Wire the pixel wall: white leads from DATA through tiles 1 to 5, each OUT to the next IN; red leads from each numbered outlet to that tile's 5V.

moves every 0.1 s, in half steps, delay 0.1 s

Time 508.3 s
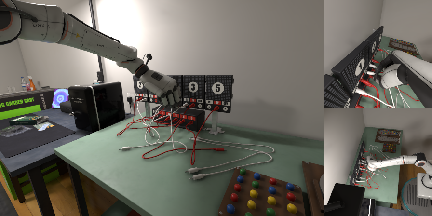C516 R506549422524591534580500441000t528566673i530581678m509562604r486558593l470556583e414477326

R492500504
hold
hold
R497500500
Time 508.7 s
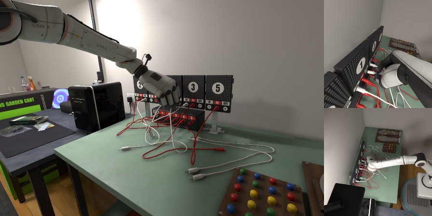C516 R505549423525591534580500440000t528569672i530580678m509562604r486558593l470556583e414477327

hold
Rt502484506i499479492
Rt503475508i499480492
Rt505471507i499483493
Rt502489502i499490495
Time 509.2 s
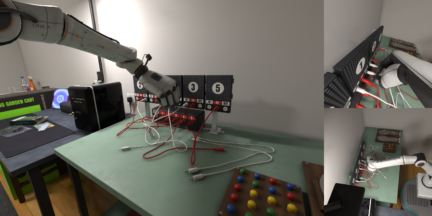C516 R506550423525591534580500440000t530556677i529572675m509562604r486558593l470556583e414477326

Rt500506498
Rt499505498i500515505
Rt499507497i501519506
Rt500502499i502519506
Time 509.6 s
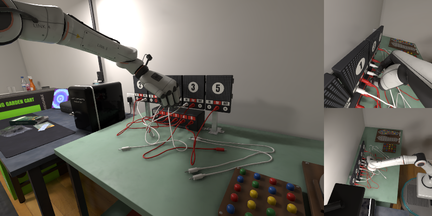C516 R506550423525591534580500441000t530552677i529573675m509562604r486558593l470556583e414477326

Rt501499501i503516504
Rt501497501i501502500
Rt500497501i499491498
Rt500496501i498487497
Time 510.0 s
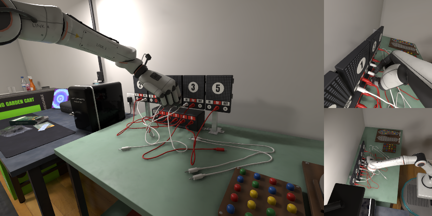C516 R505549423525591534581500441003t530554677i531595681m509562604r486558593l470556583e414477327

Rt501495502i499491498
Rt501494502i500493498
Rt501494501i500491497
Ri500491496
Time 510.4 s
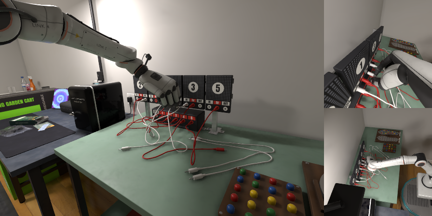C516 R505549423525591534580500441000t530552678i530583679m509562604r486558593l470556583e414477326

Rt501496500i499492497
Rt502497500i499496499
Rt502499500i499501501
Rt502501500i500505502
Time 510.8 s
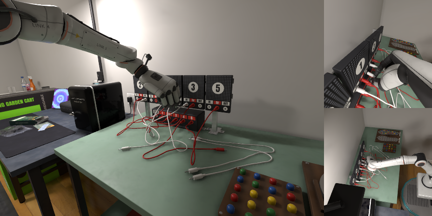C516 R506549423525591534580500440000t531551677i529576676m509562604r486558593l470556583e414477326

R497498500t501502500i500509503
R498498499t501503500i501509502
R500498497t501502500i502507501
R501498496t499500500i501499499
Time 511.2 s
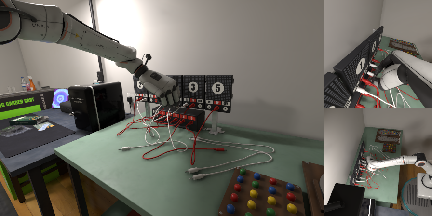C516 R505549423525591534581500441000t532553677i529583679m509562604r486558593l470556583e414477326

Ri500495499
Rt498498501i499494499
Rt499499500
hold
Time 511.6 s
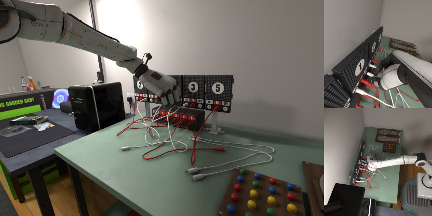C516 R506549422525591534581500441000t531553677i530582679m509562604r486558593l470556583e414476326

hold
R493504503495500494500i501498499
R492504504491500489500i500499499
R493504503493500490500i500499500
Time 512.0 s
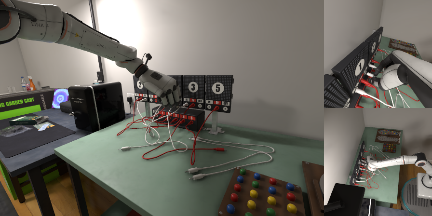C516 R506549422526591533581498441000t530553677i530581678m509562604r486558593l470556583e414477326

hold
R497502500
Ri500498500
Rt501507499i500499500
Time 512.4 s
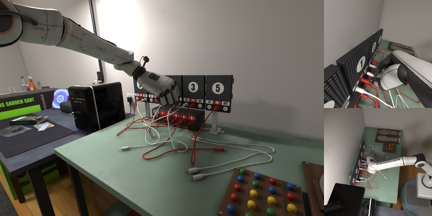C516 R506549422530591530580493441000t530553677i530581678m509562604r486558593l470556583e413477328

Ri500487496
Ri499485495
Rt500508497
Rt500514495
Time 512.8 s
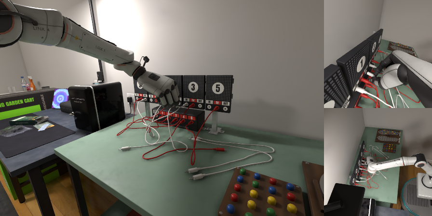C516 R505549422530591530580493441000t531555677i530578678m509562604r486558593l470556583e413477328

Rt500518492
Rt501522490
Rt501525489
Rt503526490
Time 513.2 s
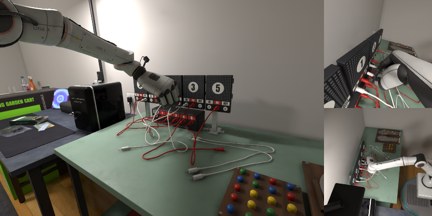C516 R506549422530591530580493441000t531558675i530579679m509562604r486558593l470556583e413477328

hold
hold
hold
R497496500
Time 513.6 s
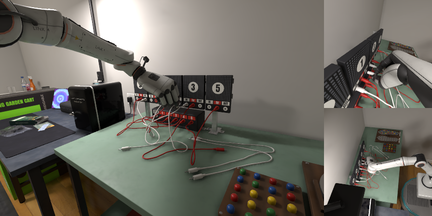C516 R505549423530591530580493441000t532564674i530583680m509562604r486558593l470556583e413477328

R498494503
R498492503
R498494503
R498494503
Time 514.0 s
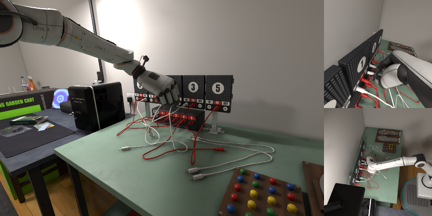C516 R505548423530591530580493441000t532564674i530584680m509562604r486558593l470556583e413477328

hold
hold
hold
R497502505
R497504508
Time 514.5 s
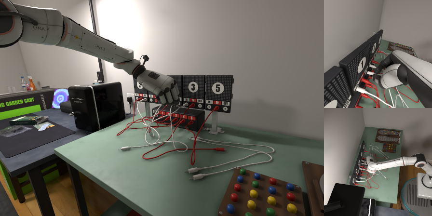C516 R505548423530591529580493441000t532565674i530584680m509562604r486558593l470556583e413478328

hold
hold
hold
R498500506
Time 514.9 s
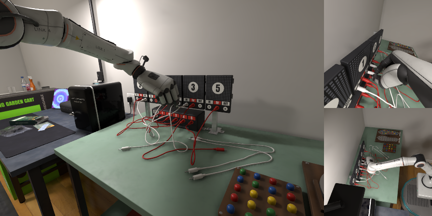C516 R505548423530591529580493441000t532565674i530584680m509562604r486558593l470556583e413478329

R499500509
hold
hold
hold
R501500508
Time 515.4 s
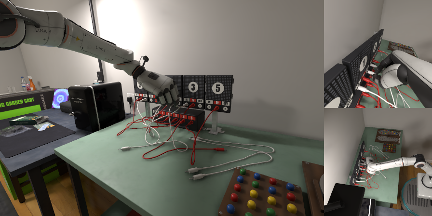C516 R505549424530591529580493440000t532565674i529584680m509562604r486558593l470556583e413479329

R503502512
Rt499493503
Rt500488504
Rt500484505
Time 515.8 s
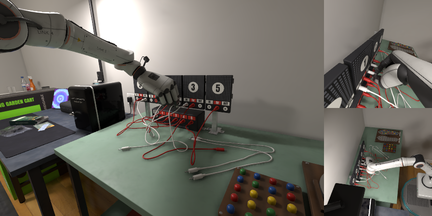C516 R505549425530591529580493440000t530562675i529582679m509562604r486558593l470556583e414479330

R496498509t502487503
Rt501496500
Rt502502498
R493496510t502506496
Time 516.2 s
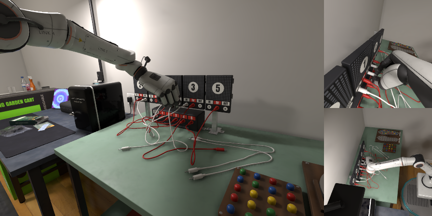C516 R506549424530591529580493440000t530555677i529577678m509562604r486558593l470556583e414479330

R497496510t502509496
R502494511t502511497
Rt502512498
R500492510t501513498
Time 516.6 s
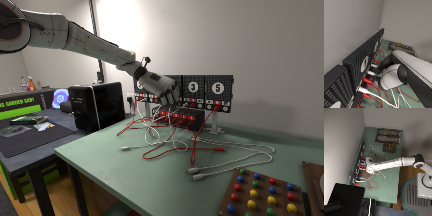C516 R506550424530591529580493440000t532559674i529578678m509562604r486558593l470556583e414480330

Rt501512498
hold
Rt501510497
hold
hold
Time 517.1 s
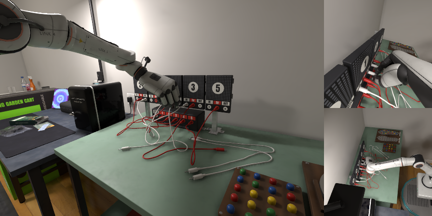C516 R506550425530591529580493440000t530561676i529579678m509562604r486558593l470556583e414480330

R502490511495498504500
R503490512490498507500
R503490512487498508500
R503488512487498508500
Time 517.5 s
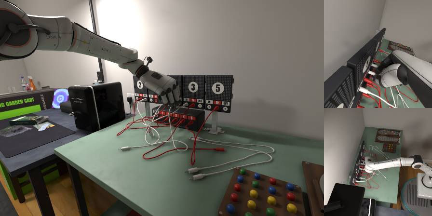C516 R507550425526593525580493440000t529562676i529578678m509562604r486558593l470556583e416482333

R503488512486498510500
R502488511487496508500
hold
hold
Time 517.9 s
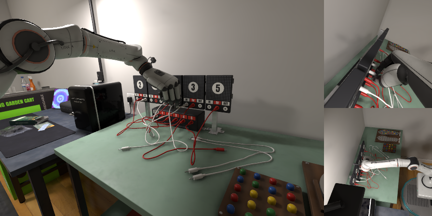C516 R507550425519597514581493441000t529563676i529578678m509562604r486558593l470556583e419490338

R501490508501498498500
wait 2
R501492508
R501494508
R504496508
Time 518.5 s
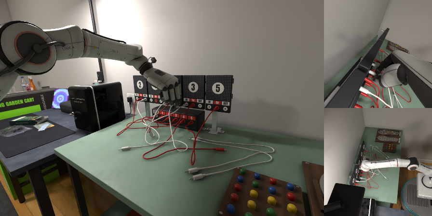C516 R507550425518597514581493441000t529563676i529578678m509562604r486558593l470556583e419490339

R504496508
R504496508
hold
hold
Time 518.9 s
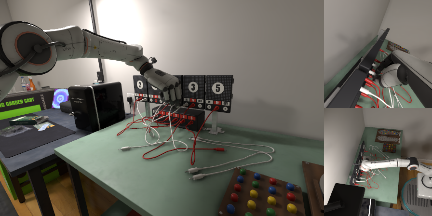C516 R507550425519597514581493441000t529563676i529578678m509562604r486558593l470556583e419491339

hold
hold
R504496508
R506496509
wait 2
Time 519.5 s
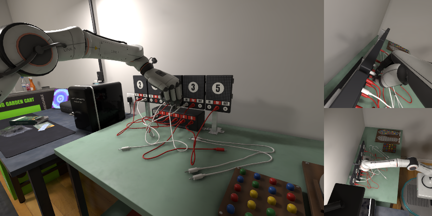C516 R508550425518597514581493441000t528563676i529577678m509562604r486558593l470556583e420491339

hold
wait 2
R500496503505498496500
R497496498511498495500
R495496494513498495500
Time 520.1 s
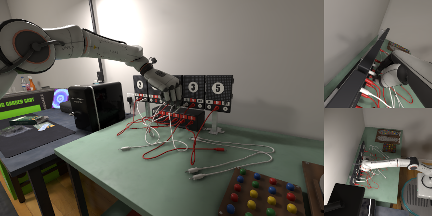C516 R508550425520597517581494441000t529563676i529577678m509562604r486558593l470556583e419490338

R494496491513500495500
Rt503496499
R495496497503500500500t504494497
Rt504493496
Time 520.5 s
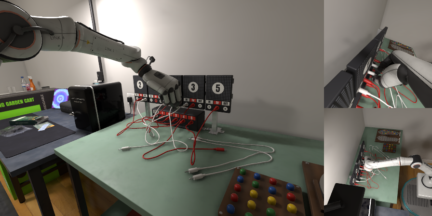C516 R507550424522595524581496441000t530561676i529575677m509562604r486558593l470556583e417483333

Rt504496496
Rt501486500i500507500
Rt501481505i500509501
Rt501492505i499509501
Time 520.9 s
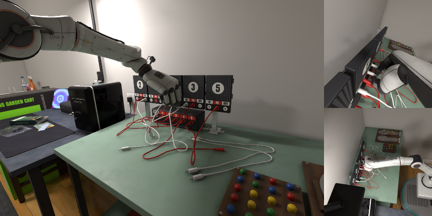C516 R508550424521595524581497441000t534553672i529574677m509562604r486558593l470556583e417483333

Rt502500503i500505500
R494504505i500499500
Ri501497499
Rt501498501i500497500
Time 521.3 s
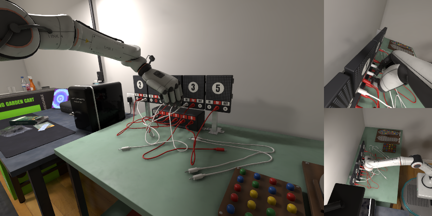C516 R507549424522595524581497441000t534553675i529582677m509562604r486558593l470556583e417483332

Rt501497502i500498500
hold
Rt501497502
hold
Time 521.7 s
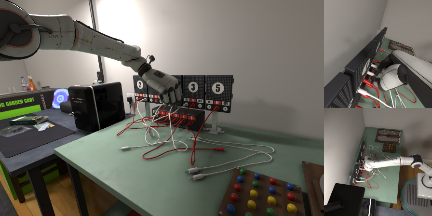C516 R507549424522595524581497441000t534553676i529580677m509562604r486558593l470556583e417483332

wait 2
R496502502
R496498499503500500500
R493494495507500497500
R493486493511500495500i500499499
R493482490511500495500i500498499
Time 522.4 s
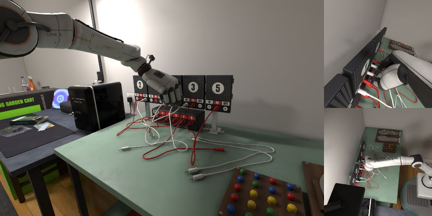C516 R507549424522594527581497441000t534552677i529580677m509562604r486558593l470556583e416481331

R490478483510502497500t500499501i500497499
R485478480507502497500t490501500
R484480481503500500500t486502500i500502501
R486486485t487502499i501504501
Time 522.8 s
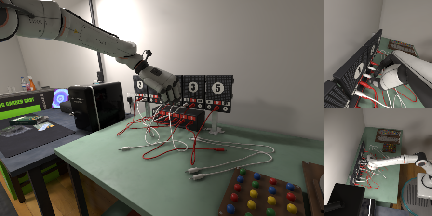C516 R506544421525591533580500441000t533550678i529577676m509562604r486558593l470556583e413475324

R491494491t493501499
Ri500503501
hold
Rt499500500
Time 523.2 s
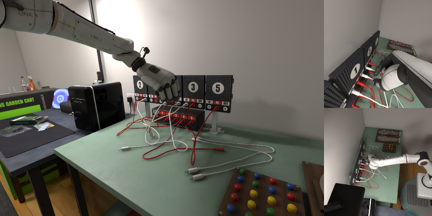C516 R504542419525591533581500441000t519552677i530582678m509562604r486558593l470556583e412473322

hold
hold
R489494487t503483499i492524492m500500501r500499501l500500501
R479488475t504480490i493519480
R466478458t504483478i495515479
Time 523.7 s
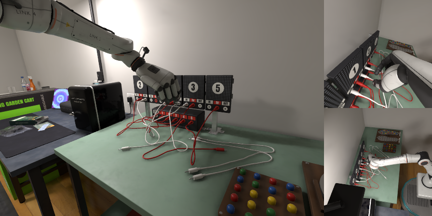C516 R503541417525591533581500441012t520545676i526594674m509562605r486557594l470556584e412472321

R458474448i500499487
R463474452i501492496
R471480465t501504497i502489500
R484490481t501511499i501488500
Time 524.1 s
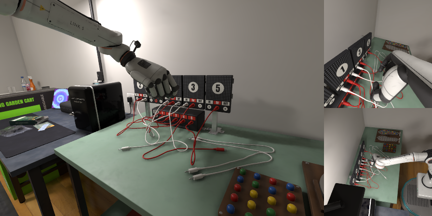C516 R496536407525591534581500441024t523533655i524595656m509562605r486557594l469556584e406466311

Rt501514500i501495500
Ri500495500
R497502500t500506500
Rt500499498i501492497m500500499r500500498l501500499
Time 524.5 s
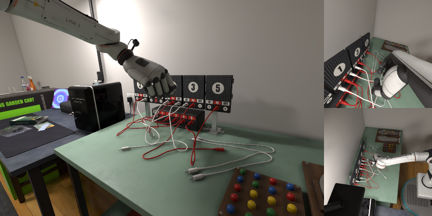C516 R495535406525591533581500441008t524546655i525587657m509562605r486557594l469556584e405464308

Rt500496500i500499500m500500501r499500500l501500500 B502500500
Rt500501500r500500501 B512498500
Rt501509497i501493497m500500498r500500499l500500499 B528495500
Rt500502500i500501500m500500499r500500499l500500499 B542493500
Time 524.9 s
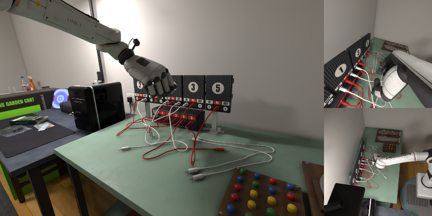C516 R497534407525591534581500441006t524546655i525584657m509562606r486557594l470556584e406464310

Rt500500501m499500500r500501500l500500501 B546492500
Ri499505502m500500502r500500501 B541493500
Rm500500501 B529495500
B513498500
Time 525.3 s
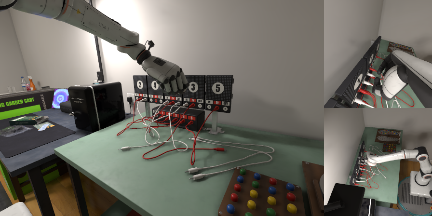C516 R511535421524591533581500441003t525549655i525585656m509562605r486557594l470556585e419465322

hold
hold
hold
hold
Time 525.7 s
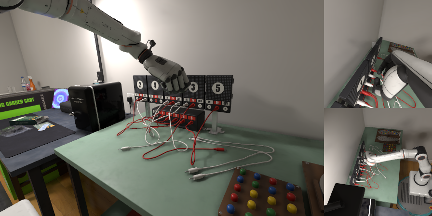C516 R511535422525591533581500441004t525549655i525585656m509562605r486557594l470556585e421464324

hold
hold
hold
R493500495498492496500
R489500492497484493500
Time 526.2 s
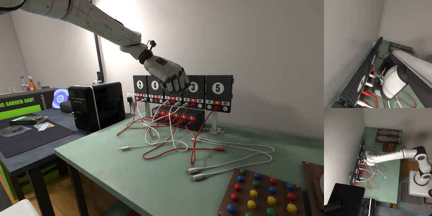C516 R511535422525591533581500441004t525549655i525585656m509562605r486557594l470556585e422464325

R483502486497472488500
R478504479494460481500
R470508473495454479500
R465512473497450480500
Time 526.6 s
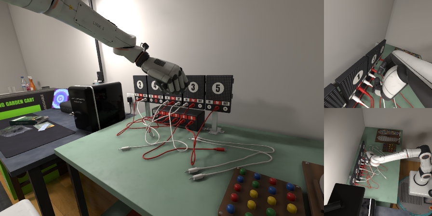C516 R509536419526590535591491459004t525549655i525585656m509562605r486557594l470556585e417461315

R465516473497448483500
R467520471497448483500
R463522469498448486500
R461524469498448489500
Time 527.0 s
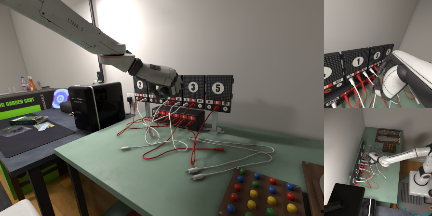C516 R502538414523588542597477496004t525549655i525585656m509562605r486557594l470556585e410457298

R462526468500448490500
R463530469499452494500
R467530474498458499500
R472524480498464499500
